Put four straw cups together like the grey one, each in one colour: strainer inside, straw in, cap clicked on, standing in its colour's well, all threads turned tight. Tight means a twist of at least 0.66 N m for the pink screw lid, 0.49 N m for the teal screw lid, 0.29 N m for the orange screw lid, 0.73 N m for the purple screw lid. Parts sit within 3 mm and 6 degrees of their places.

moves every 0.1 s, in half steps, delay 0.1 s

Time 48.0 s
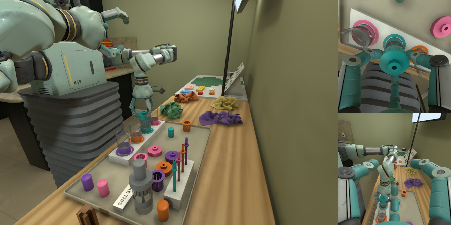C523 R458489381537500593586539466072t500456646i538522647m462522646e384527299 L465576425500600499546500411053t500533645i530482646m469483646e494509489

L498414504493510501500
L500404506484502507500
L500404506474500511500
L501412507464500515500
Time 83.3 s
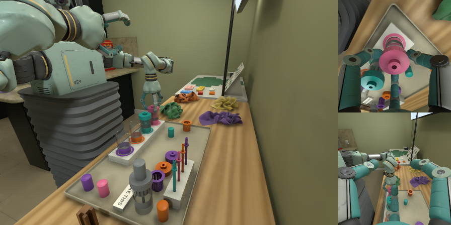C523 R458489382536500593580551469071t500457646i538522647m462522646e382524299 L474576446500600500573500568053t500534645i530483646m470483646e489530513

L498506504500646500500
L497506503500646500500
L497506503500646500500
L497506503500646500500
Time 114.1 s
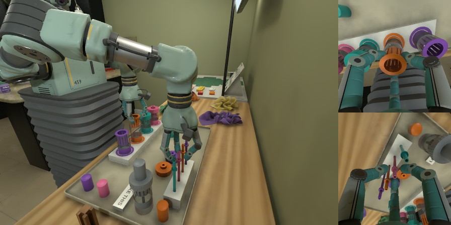C523 R503571341500600500407500537028t500478647i519511647m481511647e435493334 L457573404500600501495501400034t500523646i524486646m479487647e490528464

Rt500504499i495497498m504498498
Rt500499500i501501500m500500501
Rt500499500 Li487507494m512509494
Ri502501501 Lt500490496i485507494m513509494
hold
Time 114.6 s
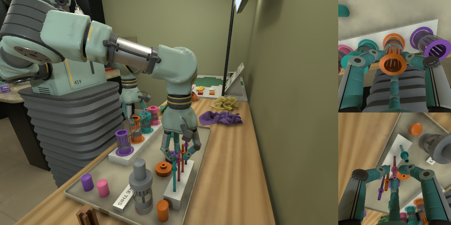C523 R503571341500600500407500537024t500480646i517510646m483510647e435493334 L457574404500600501495501400034t500523646i524486646m479488646e490528464

L500500503t500495498i493504497m507505497
L500502503t500500501i501500500m501500500
L500504503t500501500i502499500m499499500
L499506501t500502499i502498500m498498500
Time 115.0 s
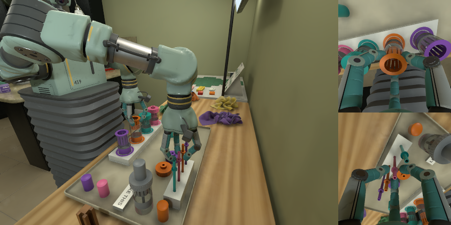C523 R503571341500600500407500537024t500480646i517510646m482510647e435493334 L457574404500600501495501400036t500525647i525486646m478487646e490528464

Lt500503499i503498500m496498500
L497508503t500509500i507495501m492495501
L498508504t500514500i514492501m485492501
L498508504t500511500i512493501m484491501
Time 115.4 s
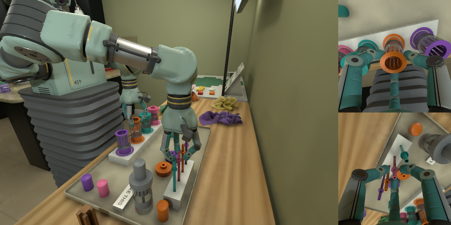C523 R503571341500600500407500537024t500480646i517510646m482510647e435493334 L457575404500600501495501400051t500534647i531482647m474485645e490528464

Li505497500m484491502
Li499501500m489493502
Li497502500
Lm502501501
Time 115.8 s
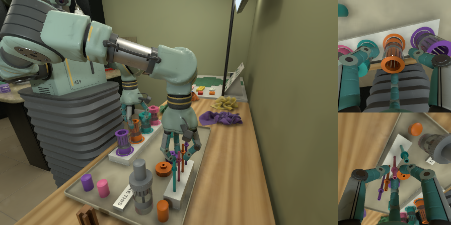C523 R503572341500600500407500537024t500480646i517510646m482510647e435493334 L457576404500600501495501400070t500540646i536479647m459476647e490529464

Lm506504500
Lm507504500
hold
L499498501
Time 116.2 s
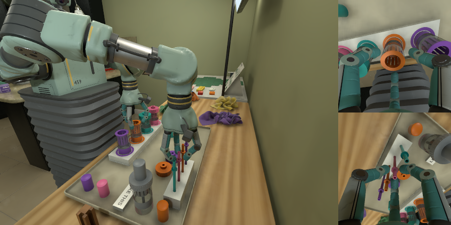C523 R503571341500600500407500537024t500480646i517510646m482510647e435493334 L457576404500600501495501400064t500540646i535480647m465480647e490529464

Rt500504500i496498500m505497499 L503488506
R499500501 L511472512
Rt500504500i496498500m505497499 L530456529
Rt500504500i496497500m504498500 L557448551e521466568
Rt500504500i496497500m504498500 L579450571
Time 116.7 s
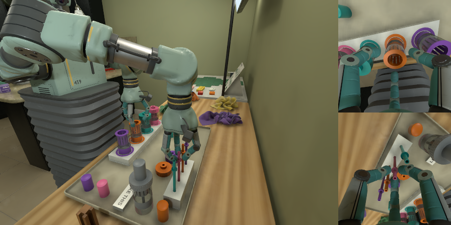C523 R503572341500600500407500537016t500484646i514508647m487508646e435493334 L459573405500600501495501400064t500540646i535480647m465480647e490527466

Rt500504500i496497500m504498500 L591458584
Rt500504500i495498500m504498500 L598464589
Rt500504500i495498500m504498500 L599468590
Rt500501500i498499499m501499500 L601468589
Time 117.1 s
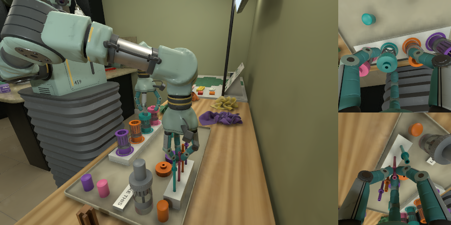C523 R503572341500600500407500537006t500488646i510505647m491506647e435493334 L473566417500600500495500400064t500540646i535480647m465480647e494520482

Rt500504497i493496495m507496495 L598468589e496470606
R496486501t500509494i487492491m513492491 L600468588e492470599
R496466501t500512493i484491489m516491489 L599470590e486476587
R496432501e506486506 L601468589e485470580
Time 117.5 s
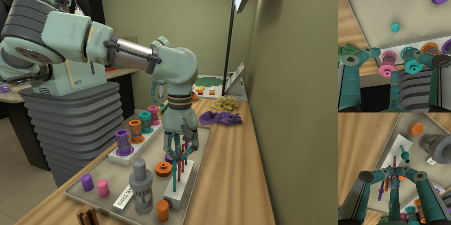C523 R503571341500600500407500537003t500490646i508504646m492504646e435492334 L492560433500600500495500400064t500540646i535480647m465480647e493514504

R497402503e498450518 L599470590
R497384503 L600470588
R496378504 L600468588
R494388517 L597470585499500499500
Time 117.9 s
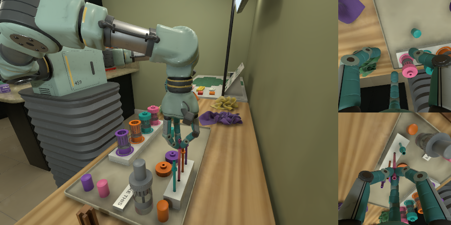C523 R504556342500600500407500537003t500490646i508504646m492504646e433482336 L509555448500600500495500400064t500540646i535480647m465480647e490508516

R488408539 L590474580
R483426569 L575476567
R478446598 L557480551
R473464620 L534486533
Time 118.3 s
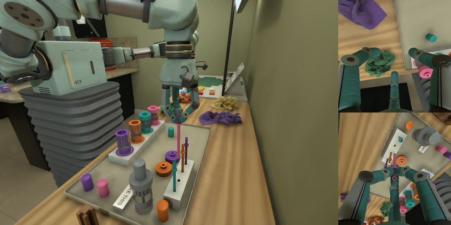C523 R502541349500600500407500537003t500490646i508504646m492504646e431474340 L524552460500600500495500400064t500540646i535480647m465480647e488504521

R470476631 L517490517
R468486635
R468494635
R468498635i486491491m514491491
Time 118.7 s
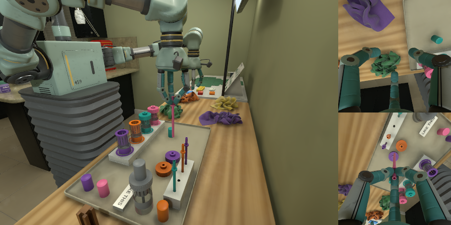C523 R498538370500600500407500537003t500490646i508504646m492504646e432468346 L527551464500600500495500400064t500540646i535480647m465480647e488503522

R470498634
R468498635501498501500
R469498636
R469498636
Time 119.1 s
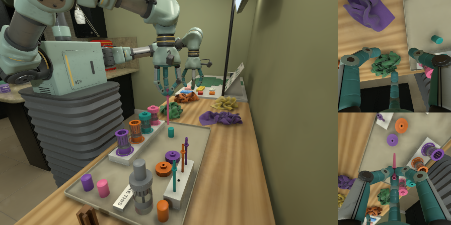C523 R494538392500600500407500537003t500490646i508504646m492504646e435466356 L527551464500600500495500400064t500540646i535480647m465480647e488503522

R470498634
R470498634
R470498634
R468498635
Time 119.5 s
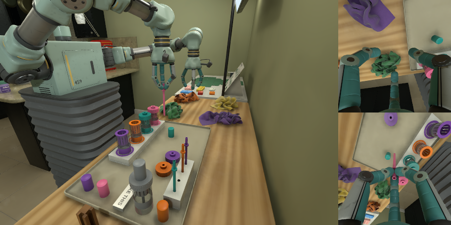C523 R490538412500600500407500536003t500490646i508504646m492504646e438465365 L527551464500600500495500400064t500540646i535480647m465480647e488503522

R468498635
R470498631
R473498622
R476498603
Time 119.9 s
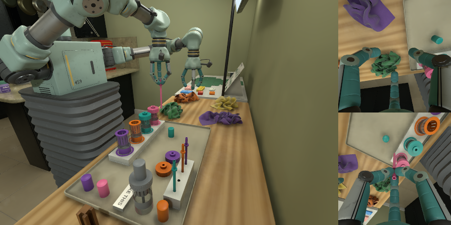C523 R485538437500600500407500536003t500490646i508504646m492504646e442465385 L527551464500600500495500400064t500540646i535480647m465480647e488503522

R481498579
R486498549
hold
hold
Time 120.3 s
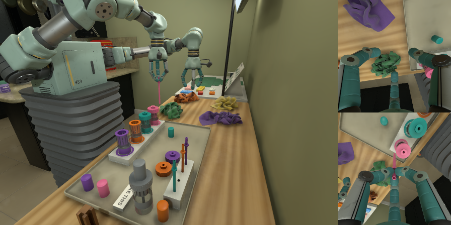C523 R482538450500600500407500536003t500490646i508504646m492504646e442466393 L527551464500600500495500400064t500540646i535480647m465480647e488503521

R497498500
hold
hold
hold
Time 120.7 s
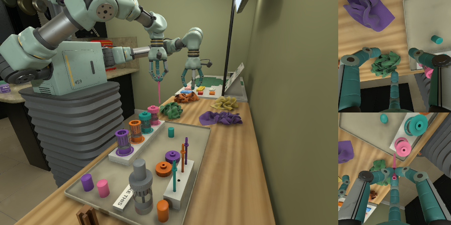C523 R482538451500600500407500536003t500490646i508504646m492504646e442466393 L527551464500600500495500400064t500540646i535480647m465480647e488503521

hold
R496496496
R494496494 L496496496
hold
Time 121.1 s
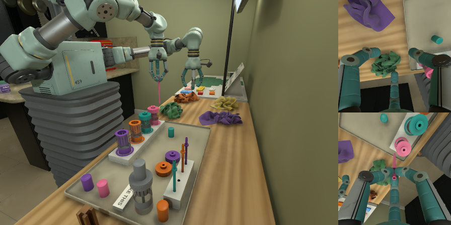C523 R482538451500600500407500536003t500490646i508504646m492504646e442466393 L527551464500600500495500400064t500540646i535480647m465480647e488503521

hold
R496498498
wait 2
R486500494t500512494i487490491m514492491e497496500
R476502489
R461502482
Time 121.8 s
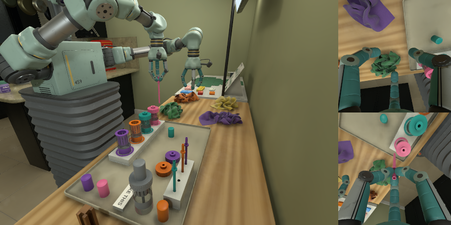C523 R482538450500600500407500536003t500490646i508504646m492504646e442465392 L527551464500600500495500400064t500540646i535480647m465480647e488503521

R454502480
R457502480
R466504485500496500500
R479508490500486500500
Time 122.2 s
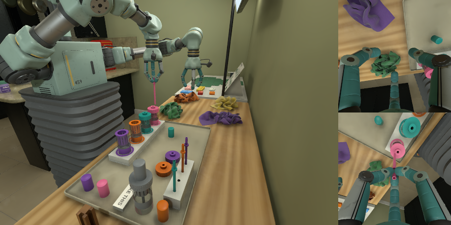C523 R475539447500600500407500536003t500490646i508504646m493504646e440463388 L527550463500600500495500400064t500540646i535480647m465480647e488503521

R489512494500472500500
R494514497500462500500
R496512498500460500500
R496508498500472500500
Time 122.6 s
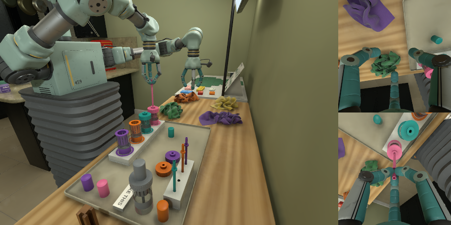C523 R474541446500600500402500522003t500490646i508504646m493504646e441464386 L527551464500600500495500400064t500540646i535480647m465480647e488503521

R496502498500484500500
hold
hold
hold
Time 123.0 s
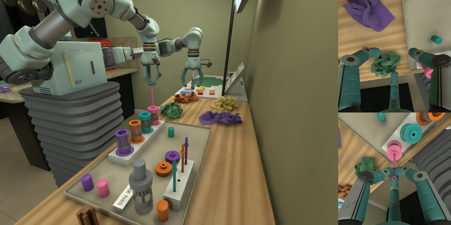C523 R474542446500600500401500512003t500490646i508504646m493504646e441464386 L527550463500600500495500400064t500540646i535480647m465480647e488503521

R497512500i486492491m514491491
R497530500
R496556498
R496576498
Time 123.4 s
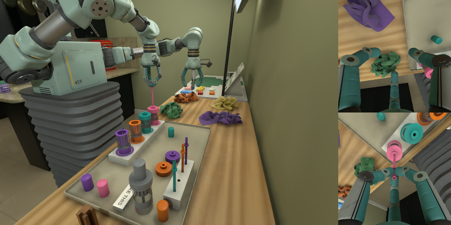C523 R474546447500600500401500512002t500490646i508504646m492504646e443467386 L527550464500600500495500400064t500540646i535480647m465480647e488503521

R497588497
R497590497
R497582497
R496570498
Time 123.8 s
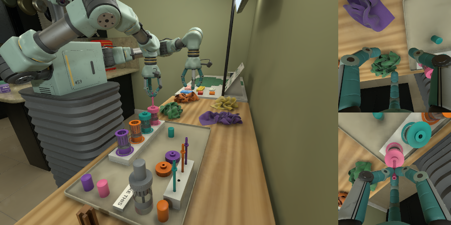C523 R474561446499600500401499512002t500490646i508504646m492504646e447475387 L527551464500600500495500400064t500540646i535480647m465480647e488503521

R496554498
R496538498
R496522498
hold
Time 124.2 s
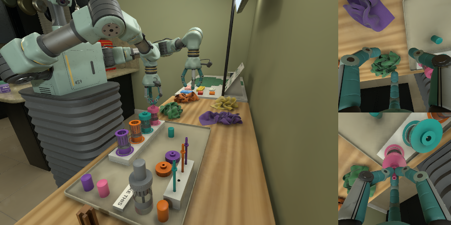C523 R474568446500600500401500512002t500490646i508504646m492504646e449479387 L527550463500600500495500400064t500540646i535480647m465480647e488503521

hold
hold
R499496499t500509495i490493494m510493493 Lt500504500i503498500m497498500
Rt500503498i496498498m504498498 L496498496500498500500t500505500i504498500m496498500
R499494499t500499500i501500500m499500500 L491504481500488500500
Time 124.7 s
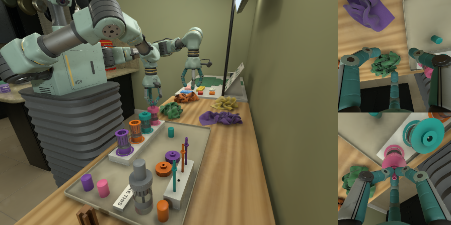C523 R474569446500600500401500512003t500490646i508504646m492504646e449480388 L527550464500600500495500400067t500542646i536479647m464479647e488503521

R496492498501498499500t500498500i502501500m498501500 L483512461500476500500
R496478496507490496500t500497500i503501500m497502500 L472526433500460500500i501499500
R495460489514478492500t500496500i503502500m497502500 L464536407500446500500e523544437
R491434473523460486500t500488500i511507500m489506500e494488459 L459542390500436500500e525554419
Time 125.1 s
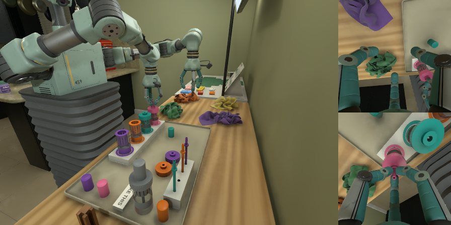C523 R474568446500600501401500511008t500487646i510505646m490505646e449479387 L525552459500600500506500400072t500544646i538478647m462478647e489505518

R486416456532446481500t500481500i517511500m483510500e471470376 L454544381500432500500
R480406441537436476500t500477500i522513500m477513500 L454546381500430500500
R476404429540434470500t500480500i519511500m480512500 L454544381500430500500
R474410423538434464500m487508500 L454546381500428500500
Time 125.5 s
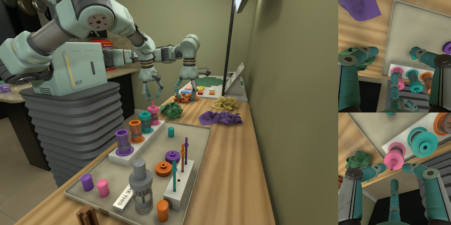C523 R472554440508598520403512481052t500465646i529517647m471516646e442473363 L518561438500600500546500411073t500544646i538478647m462478647e493515501

R474414420536434460500 L454548381500428500500
R474418417534436457500 L455548383500428500500
R474420414532438453500 L455546383500428500500e493536391
R474422412531442448500 L455546383500428500500e487530391
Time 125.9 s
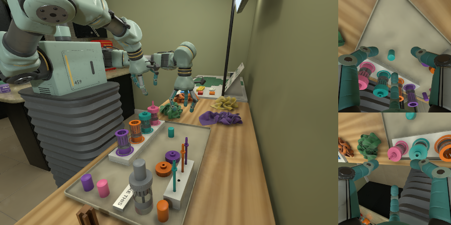C523 R469542429517590541418536455071t500456646i538522646m462522646e433474342 L512568421500600500574500433073t500544646i538478647m462478647e494521488

R474422412530444444500 L455546383500430497500e483520389
R473424413527446441500 L454546384500430497500e476526388
R474424414526448437500 L455546386499430499500e472520386
R475424416523452434500 L455546386499428499500e463522386
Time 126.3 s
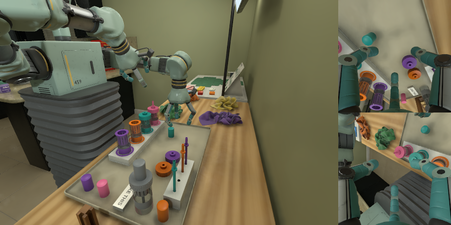C523 R465527414526572565456568442072t500456646i538522646m462522646e411487314 L504577399500600501596500472073t500544646i538478647m462478647e490527466

R475424416523456431500 L458546386499428499500e456514381
R477424417523460428500 L458546386500428500500e445518381
R477424417522464427500 L458546389500430500500e437514381
R477424417522468424500 L457542397497436500500e437512387
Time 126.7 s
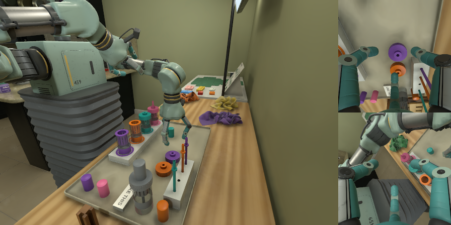C523 R461514400532551580500584446072t500456646i538522646m462522646e394501302 L497585380500600501599500512073t500544646i538478647m462478647e483529447

R477424417520472423500 L461538407499442499500e431506395
R475424419521476420500 L472528427499454499500e436504415
R478426422518480420500 L479520448499464499500e447504429
R479430426518486423500 L488510473e466502458
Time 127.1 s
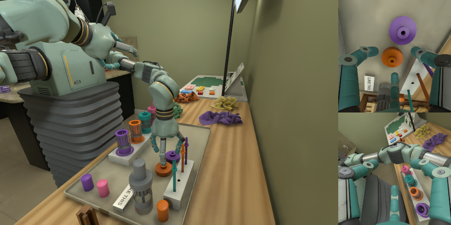C523 R458503387535529589539582458072t500456646i538522646m462522646e383510298 L492591366500600501592500540073t500544646i538478647m462478647e475530434

R482436434516490430500
R484448449513494444500
R488460464510498458500
R492476480505500476500
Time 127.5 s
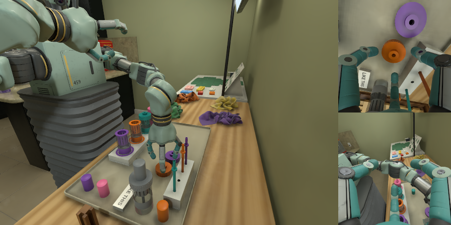C523 R455492375536506593571563468072t500456646i538522646m462522646e375519297 L490593362500600500588500548073t500544646i538478647m462478647e471530430

R496488493502500487500
hold
R498498504
hold
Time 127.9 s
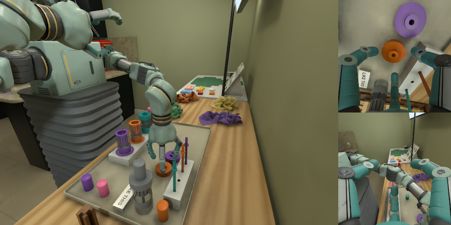C523 R454489372536500593578555469072t500456646i538522646m462522646e374521297 L490593362500600500588500548073t500544646i538478647m462478647e471530430

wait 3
R500496508 L497496506
L498496507
hold
R498498507
